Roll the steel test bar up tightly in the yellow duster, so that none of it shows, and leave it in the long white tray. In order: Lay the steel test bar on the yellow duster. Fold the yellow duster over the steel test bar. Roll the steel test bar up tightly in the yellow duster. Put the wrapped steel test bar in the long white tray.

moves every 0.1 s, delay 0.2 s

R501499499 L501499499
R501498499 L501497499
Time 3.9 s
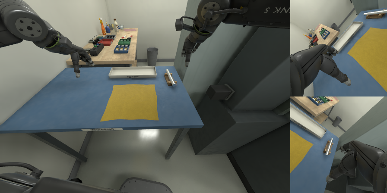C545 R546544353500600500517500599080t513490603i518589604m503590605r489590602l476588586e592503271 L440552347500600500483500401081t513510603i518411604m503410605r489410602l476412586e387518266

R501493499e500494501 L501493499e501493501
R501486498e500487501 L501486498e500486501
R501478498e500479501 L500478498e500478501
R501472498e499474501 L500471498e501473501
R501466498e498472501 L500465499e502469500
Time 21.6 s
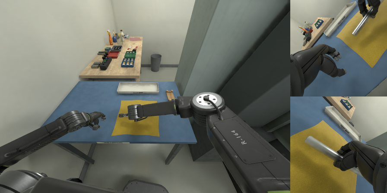C545 R490639346500600500507500600008t512530604i519551605m504549604r491536547l482535543e557566302 L437633329500600499483500401034t513484605i520437605m505437605r492467555l482467550e381582250

hold
hold
hold
Rm501492495
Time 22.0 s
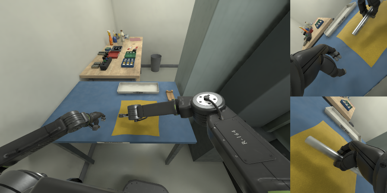C545 R490639346500600500506500600008t512530604i519551605m504549604r491536547l482535543e557566303 L437633329500600500483500401034t513484605i520437605m505437605r492467555l482467550e381582251

hold
hold
hold
R501506498e500512498
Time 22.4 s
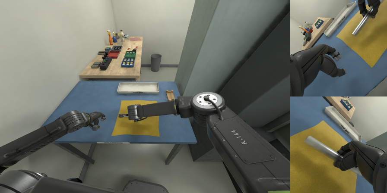C545 R490639345500600500506500600008t512530604i519551604m505549604r491536547l482535543e557566302 L437633329500600500483500401034t513484605i520437605m505437605r492467555l482467550e381582251

R501514498e500522496
R501518498e501527494
R501516498e500523494
R501511498e500518495
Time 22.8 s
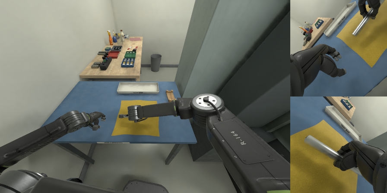C545 R490641346500600500506500600007t512530603i519551604m506549604r491536547l482535543e557569302 L437633329500600500483500401034t513484605i520437605m505437605r492467555l482467550e381582251

R501509498t502514495i499490497m499494498e500514496
Rt501505499i500496499m500498499
Rt500499500i500501500m500501500
Rt500499500
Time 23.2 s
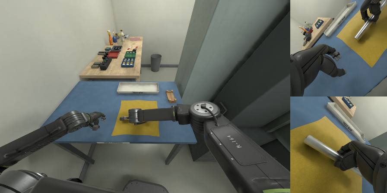C545 R490647345500600500506500600007t512530603i519551604m505549604r491536547l482535543e557576300 L437633329500600500483500401034t513484605i520437605m505437605r492467555l482467550e381582251

Rt500499499i499501499m500501499
Rt500500499i499501499m500501498
Rt501497499i500504500m500503499r500499501l500500501
Rt501495499i500509500m500507499r500500503
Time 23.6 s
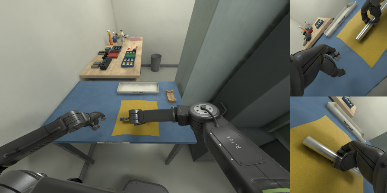C545 R490647345500600500506500600017t512524605i519554605m506554606r491536547l482535543e557577300 L437633329500600500483500401034t513484605i520437605m505437605r492467555l482467550e381582251

Rt501494500i501511501m499508500r500500504l501498504
R501500499i501506500r500499502l501497504
Ri501500500m500502500r501498504l501499504
Rt500499500r500499504l500500503
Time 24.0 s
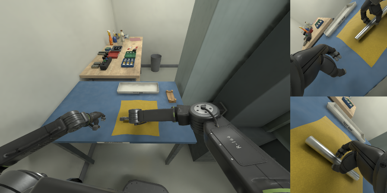C545 R490647346500600500506500600032t513518604i519563605m506561604r491536550l482534544e557577300 L437633329500600500483500401034t513484605i520437605m505437605r492467555l482467550e381582251

Rr500499504
Rt500501500r500500502
Rl500500501
hold
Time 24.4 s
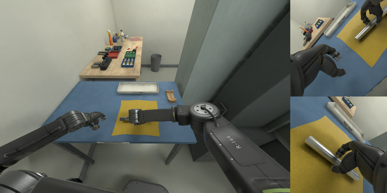C545 R490647346500600500506500600035t513515604i520563605m506563605r492534555l482533549e557577300 L437633329500600500483500401034t513484605i520437605m505437605r492467555l482467550e381582251

hold
R501494499
R501488499e503500500
R501479499e505495501
R504474496500499500500e510491502 L503500498
R518480486500497500500e523478504 L516505497500499500500
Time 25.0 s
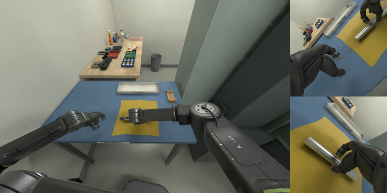C545 R490645346500600500507500600034t513516604i520563605m506563605r492534555l482533550e558577300 L437633329500600500483500401034t513484605i520437605m505437605r492467555l482467550e381582251

R535491473500495500500e537474503 L530511496500498500500
R549501463500494500500e550478498 L543516495500497500500
R555506459500494500500e556486492 L548517494
R553509459499494500500e548484491 L547518494501498500500
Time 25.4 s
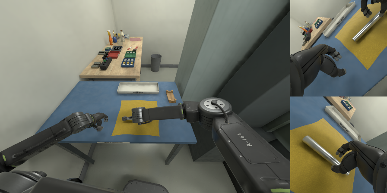C545 R494639342500600501504499600034t513516604i520563605m506563605r492534555l482533550e564572301 L440635329500600500484500401034t513484605i520437605m505437605r492467555l482467550e383586253

R547511463499495500500e541487490 L542519495501498500500
R536516471499496500500e527492492 L532522496
R525519480499497500500e518501493 L522523497500499500500
R514519489e509508495 L512521498
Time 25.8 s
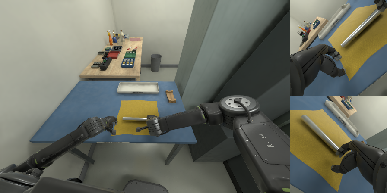C545 R510642330500600501497499600034t513516604i520563605m506563605r492534555l482533550e580567299 L454641327500600500487500401034t513484605i520437605m505437605r492467555l482467550e392602256

R507517494 L506518498
R503511497 L502512498
hold
hold
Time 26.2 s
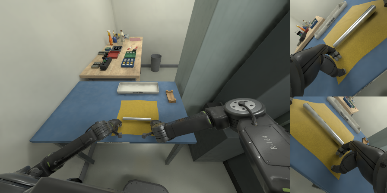C545 R517649325500600501494499600034t513516604i520563605m506563605r492534555l482533550e585568297 L460648327500600500488500401034t513484605i520437605m505437605r492467555l482467550e398608256

Rt500499501m500500501
Rt500498501 Li501501500
Lt500501500
R500503500t500504500i500496500m500495500 L500503500t500495500i500505500m500505500
R500503501 L500502501
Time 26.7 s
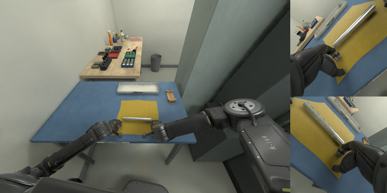C545 R517649325500600500494500600033t513517604i520563605m506563605r492534555l482533550e585568297 L460649327500600500488500401034t512484604i520437605m505437605r492467555l482467550e399609256

R501503502t500505500i500496500m500495500 L500502502i500505500
R501503503i500496500m500495500 L500502503t500495500i500505500m500505500
R501503504t500505500i500496500m500495500 L500502503i500505500m500505500
R501503504t500505500i500496500m500495500 L500502503t500496500i500505500m500505500
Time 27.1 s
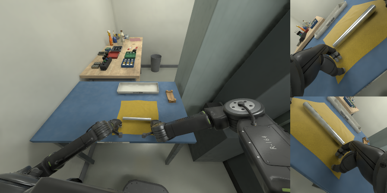C544 R517649326500600500494500600028t513518605i520559605m506559605r492534555l482533550e585568297 L460649328500600500488500401027t512480604i520440605m505442605r492467555l482467550e399609257

R501503504t500506500i500496500m500495500 L500502503t500495500i500505500m500505500
R501503504t500506500i500496500m499495500 L500502503i500505500m500505500
R501503504t500506500i500496500m499495500 L500502503t500495500i500506500m500505500
R501503504t501507499i500496500m500495500 L500503503t500495500i500506500m500505500
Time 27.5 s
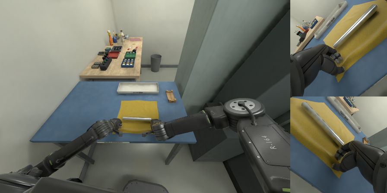C544 R517649327500600500494500600019t512521605i520554605m506553605r492534555l482533550e585568297 L460649329500600500488500401016t512476605i520446606m505448605r492467555l482467550e399609257

R501503503t501507499i500496500m500495500 L500503503t500495500i500506500m500505500
R501503503t501507499i500496500m500495500 L500503503t500495500i500506500m500505500
R500503503i500495500m500495500 L500503502t500495500i500507500m500505500
R500503503t500504500i500496500m500495500 L500503502t500495500i500507499m500505500
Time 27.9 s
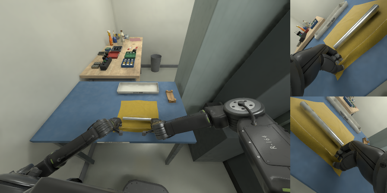C545 R517649328500600500494500600008t512527604i520549605m505547605r492534555l482533550e584568297 L460648330500600500488500401005t512471605i520452606m505455605r492467555l482467550e400609258

R501500504t500504500i500496500m500495500 L500500504t500494500i499507498m500505500
R501496505i500496500m500495500 L500496507t500493499
R501489509t500505500i500495500 L500489512t501492498m499503499
R501480513t500506500i500495499 L500481518t501485495i498506498m499507496r500499499l500500498
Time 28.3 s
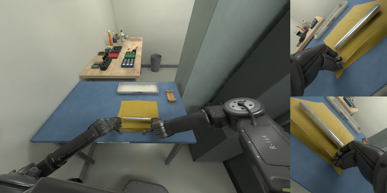C544 R517649329500600500494500600000t513530605i520544605m505542605r492534555l482533550e584568298 L460648331500600500488500401000t512469606i521458606m506458606r492467555l482467550e400609259

R501478512t500508499i499495498 L500478517t502480493i497508497m498510495r500500497l501500498
R501483508500500500500t500510497m499494497 L500483511t502480492i497509496
Rt501516494i497493497m499492495r500500498l501500498 Lr500500498l501500498
Rt501520492i496491496m498489494 Lt502479492m497510494r500500498
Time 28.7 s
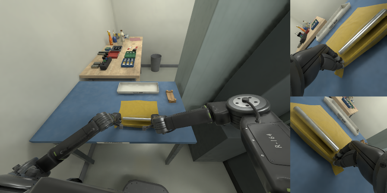C545 R517643333500600500494500600000t513531606i521541605m506541607r492534555l482533550e585564297 L460643336500600500488500401000t513468606i520459605m507459607r492466553l482467549e401609262

Rr500500497 Li496509496r500500498l500500498
Rl500500498 Lr500500498l500500498
Rr500500498 L501500499r500500498
Rr500500498l500500498 Lr500500498l500500498
R500501499r500500498l501501498 Lr500499498
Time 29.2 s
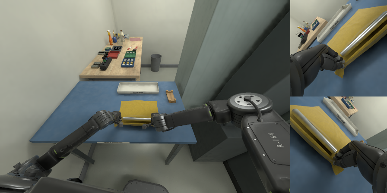C545 R517642334500600500494500600000t513531606i520541605m506540606r492534552l482533547e585563297 L460642337500600500488500401000t514468606i522460605m507459606r492467550l482467546e401609264

Rr500500498 Ll500499498
Rr500500498l500501498
Rr500501498 Lr500499499
Ll500499499
Rr500501499l500501499
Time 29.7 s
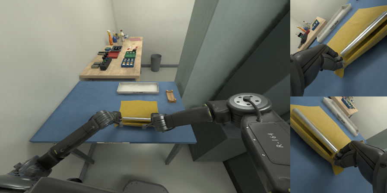C545 R517642334500600500494500600000t513531606i520541605m506540606r492534549l482534544e585563297 L461642337500600500488500401000t514468606i522460605m507459606r492465548l482466543e401609264

Rr499501499 Lr499499499
R501499500 L500499501
R501497508 L500497508
R501496518r500501499 L501496516
R501495526 L501495522
R502497528 L501497524
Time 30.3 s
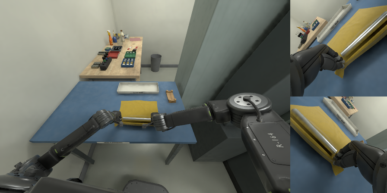C545 R517642335500600500494500600000t513531606i520541605m506540606r491535548l482535543e585563298 L460642339500600500488500401000t514468606i522460605m507459606r491464547l482465543e401609265

R502499528 L501499524
R501503526 L501502524
R501506523 L501506522
R501510519 L501510519
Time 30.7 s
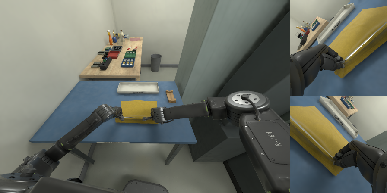C545 R517641343500600500494500600000t513531606i520541605m506540606r491536547l482535543e583562298 L461641345500600500488499401000t514468606i522460605m507459606r491464547l482465543e404609269

R501513514 L501513514
R501514508 L501514508
R501513499 L501513498
R501510491m498491495 L500510491i495508497m497509495
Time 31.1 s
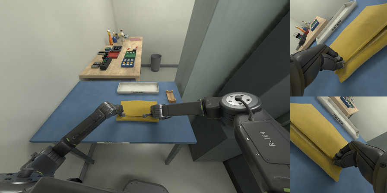C545 R517645351500600500494500600000t513531606i520541605m506540606r491536547l482535543e580564299 L461645353500600499488499401000t514468606i522460605m507459606r491464547l482465543e408610273

R501506491t501514495i498496498m498496496r500500501l500499501 L500506491t500486494i497504498m498504496r500500501l500500501
R501503495t500503498i500504500m500506499r500499503l500499502 L500503495t499497498i498496500m499496498r500501505l501502505
Rt500495499i500512501m501513500r500497506l501498506 L500501499t499505499i499490500m499489499l501502504
R501501501t500492500i500511500m501512500r500498507 Lt499507499i498488500m499489500r500501507l501502505
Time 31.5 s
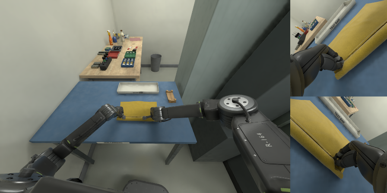C545 R517648350500600500494500600000t513532605i520542605m504539606r491536547l482535543e579566299 L461648352500600500488500401000t514468606i522459605m507459606r491464547l482465543e408611271

Rt499491500l500499504 Lt499509500i499490500m499491501
Rt499492500i500502499 Lt499507500i499496500m499497500r500501503l500500502
Rl500500501 L501499499t500506500l500500501
Lt500504500i500501500
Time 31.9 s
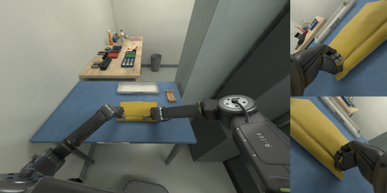C545 R517648350500600500494500600012t513528604i520553606m505552605r492533554l482533549e579567299 L461648352500600500488500401012t513472604i520447605m505448605r491466554l482468549e408611271

Rt500497501m500499500 Ll500500501
Rt500498501
R501499499t500499501 Lt500500501
R501495498t500500501 L501495499t500499501
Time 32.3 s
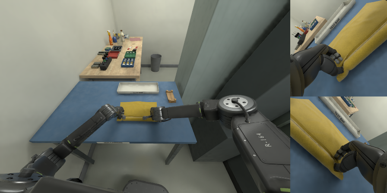C545 R517648350500600500494500600017t512523604i520553605m505553605r492534555l482533550e579567299 L461648352500600500488500401017t512477604i520447605m505447605r491466555l482468550e408611272

R501490498 L501490498
R505482498t500501500 L503483497502500499500t500498500
R510475497500499500500t500499499i500503500m500503500 L507479494503501498500t500501500i500497500m500497500
R521471495500498500500t500494499i500508500m500509500 L516480489507503496500t500507500i500492500m500491500
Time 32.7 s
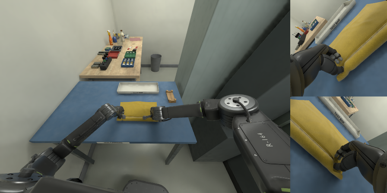C545 R517647350500600500494500600017t512523605i520553605m505552605r492534555l482533550e579566299 L461646352500600500488500401016t512476605i520447605m505447605r491466555l482467550e408611272

R532471492500497500500t500488500i500513501m500514500 L524485483510504495500t500513500i500486500m500486500
R544473489500496500500t500487500i500513500m500514500 L533492478514506493500t500516500i500484500m500484500
R552475487500495500500 L539497474516507491500
R557476486500495500500e548475471 L542500472517508490500
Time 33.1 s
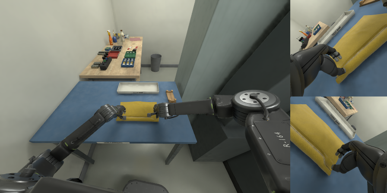C545 R524638348500600500492500600034t512516605i520563605m505563605r492534555l482533550e586560297 L466641348504600508485509401035t512484605i520437605m505436605r491466555l482467550e407611270

R558476486500494500500e548474466 L542502471517509489500
R558476486499495500500e545475463 L542503471518510489500
R556478486499495500500e539478463 L542503471518510488500
R541484489 L542503471518510488500
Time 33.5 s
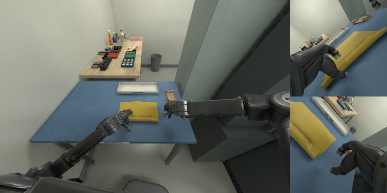C545 R540631345500600501487499599047t512510604i520569605m505569605r492534555l482533550e602552288 L478640342515596523480526406052t512493605i520428605m505428605r491466555l482467550e409616261

R523490493 L541503472516510488500
R509496497 L530503479512508491500
L516502488
hold
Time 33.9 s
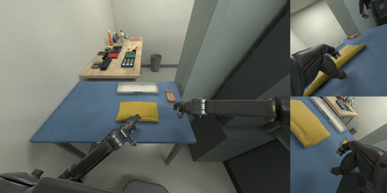C545 R554625341499600500483500598047t512509604i520569605m505570605r492534555l482533550e612546278 L493641332532586540474549417053t512494605i520428605m505428605r491466555l482467550e414621249

L501500498
hold
hold
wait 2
R499499499 L499500500
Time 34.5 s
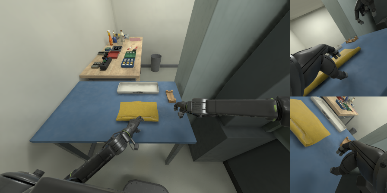C545 R555625341500600500483500598047t512509604i520569605m505570605r492534555l482533550e612546278 L496642330536583542473553420053t512494605i520428605m505428605r491466555l482467550e417623244

hold
R499499499 L499500500
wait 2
Lt503498500i500498500
Lt524486499i500490499m500493501r500500502
Lt543465490i502471492m500474500r499494526l500501509
Lt543447475i502462483m499455490r496461545l495484533
Lt519439463i502467482m499454481r494424531l486448533
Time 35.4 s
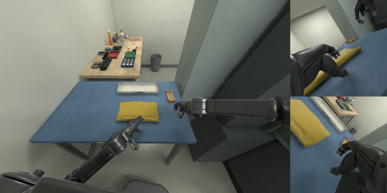C545 R555625341500600500483500598047t512509604i520569605m505570605r492534555l482533550e612545278 L496642331536583542473553420051t527487605i520422605m505424606r491467557l482468551e417623244

Lt494450467m499474486r494422503l482435513
Li500492493m499491493r498449482l488447490
Lt487487492m500495494l496478488
Lt493495498i500497497r500493493l501492494
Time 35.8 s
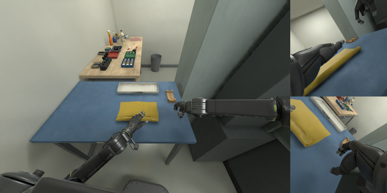C545 R555625341500600500483500598047t512509604i520569605m505570605r492534555l482533550e612545278 L496642331536583542473553419028t557421567i522383586m504376591r485391593l467413584e417623244

L500508499r500497497l501496497
L500525501500499500500r500498498l501496497e509504494
L500540501500498500500i500498497l500498498e516507489
L501545501l500499498
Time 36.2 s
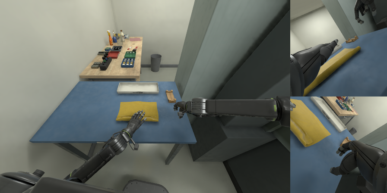C545 R555625341500600500483500598047t512509604i520569605m505570605r492534555l482533550e612545278 L496643331536583542473553420024t547413563i522381584m504371586r485379582l467398573e417623244

R499499499500499500500 L501538508l500500499
L501524523i500498497
L501511538l500501501
L501505548l499500500
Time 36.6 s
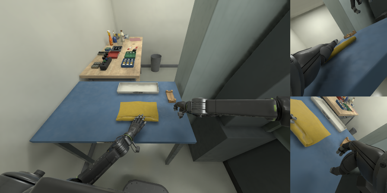C545 R555625341500600500482500598047t512509604i520569605m505570605r492534555l482533550e612545278 L497656333535583543474553419024t547413563i522381584m504371585r485379582l467397572e422625241

R500501501 L501504553
L501503554l498501501
L501502553
L501502553l498502501
